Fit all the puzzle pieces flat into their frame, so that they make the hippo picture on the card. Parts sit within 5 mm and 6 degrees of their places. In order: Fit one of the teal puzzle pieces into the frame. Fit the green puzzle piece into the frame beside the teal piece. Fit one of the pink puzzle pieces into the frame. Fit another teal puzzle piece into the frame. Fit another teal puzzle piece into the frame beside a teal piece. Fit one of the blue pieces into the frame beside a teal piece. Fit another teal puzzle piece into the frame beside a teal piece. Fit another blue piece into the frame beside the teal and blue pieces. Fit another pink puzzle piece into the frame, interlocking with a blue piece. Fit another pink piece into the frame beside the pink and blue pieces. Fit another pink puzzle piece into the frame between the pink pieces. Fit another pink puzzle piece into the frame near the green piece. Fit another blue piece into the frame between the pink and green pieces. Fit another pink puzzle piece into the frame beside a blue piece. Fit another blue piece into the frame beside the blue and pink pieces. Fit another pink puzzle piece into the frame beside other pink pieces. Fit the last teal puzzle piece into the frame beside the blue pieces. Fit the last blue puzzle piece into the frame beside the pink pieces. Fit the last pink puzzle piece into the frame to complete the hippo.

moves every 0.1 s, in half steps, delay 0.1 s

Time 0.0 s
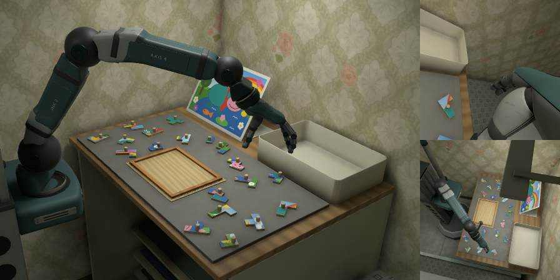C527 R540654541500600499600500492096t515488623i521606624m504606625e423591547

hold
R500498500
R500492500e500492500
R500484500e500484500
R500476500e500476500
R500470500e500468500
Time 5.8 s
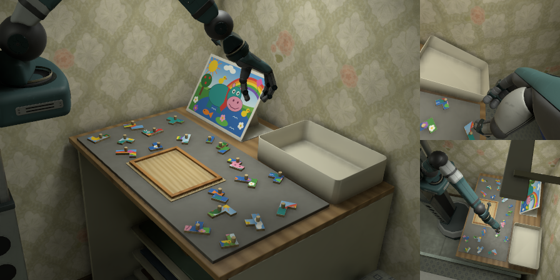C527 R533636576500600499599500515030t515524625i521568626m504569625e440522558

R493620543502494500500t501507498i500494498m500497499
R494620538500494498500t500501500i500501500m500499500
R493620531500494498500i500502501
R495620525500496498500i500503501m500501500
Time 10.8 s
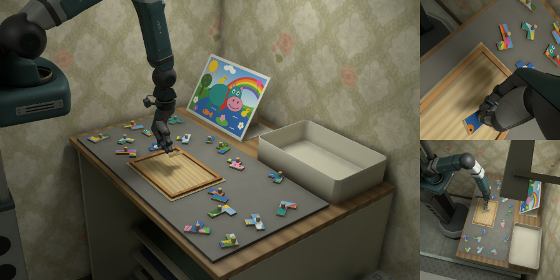C527 R467692605538580453446560559002t516537624i521551625m504557626e444548598

R460538508488460520500
R487540501
R504530493
R511518488500504500500
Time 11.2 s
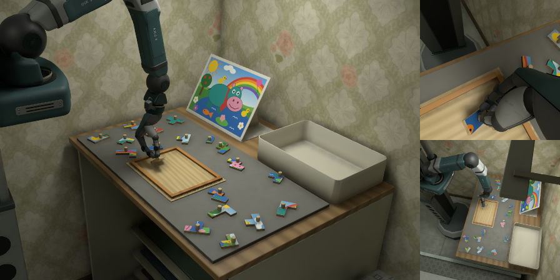C527 R457700607540581458423555533002t516537624i521551624m504556625e443558606

R511512486500504500500t498504499i500501501m500498499
R510512490500504500500
R508510491500504500500
R508508493500504500500i500498500m500499500
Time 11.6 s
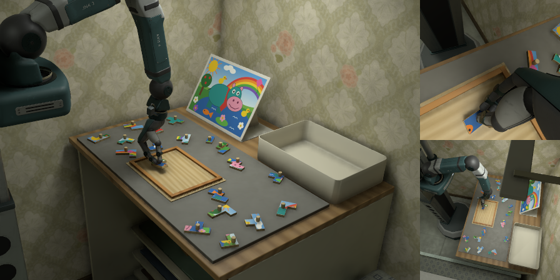C527 R459702605538582457424554535004t516535625i521552625m504556625e445560604

hold
R500506500
hold
hold
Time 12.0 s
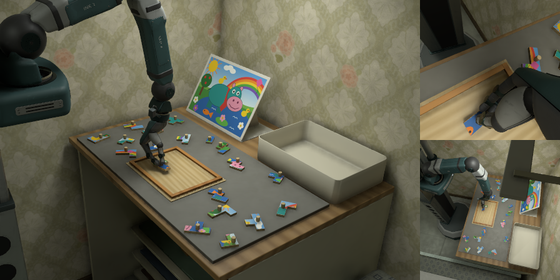C527 R461703604538582456424554536005t516533625i521550625m504555624e446560603

R500500500500500500500
hold
hold
Rt501506498i500499499
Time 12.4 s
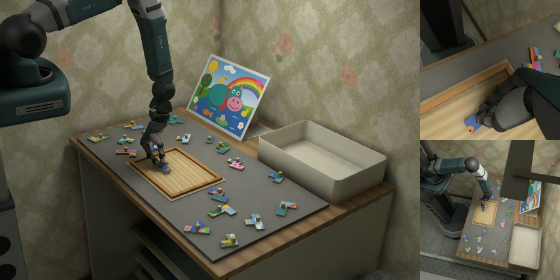C527 R461703603538582457424554536002t515536625i521550625m504556625e447560603

Rm500498500
hold
Rt500504499
R500500500i500499500
Rm500499499
hold
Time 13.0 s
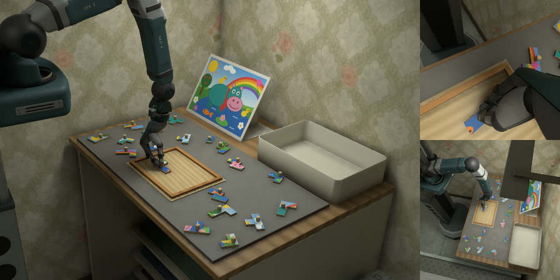C527 R461703604538582456425554536000t516538624i521550625m504555625e446560603

hold
R500500500
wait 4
R498502500500500498500t500503499i499500500m500501500
R496504501503500497500t500497500i500507501m500505501
R498504502t500491500i500514501m500511501
R500502500t500489500i501517501m500512501
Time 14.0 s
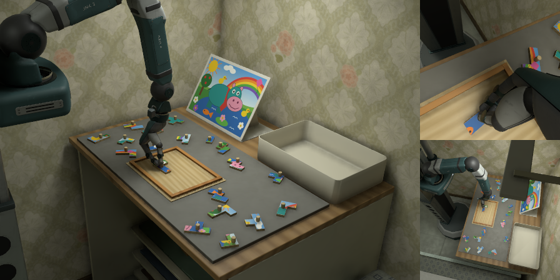C527 R460703604539582457425555537001t515537624i521551625m504556625e446560604

R500498498t499489500i500512500m500512501
R500494500500502500500t500494500m500513502
R500480502503510495500t500498500m500512502
R498466502507522487500m500510501
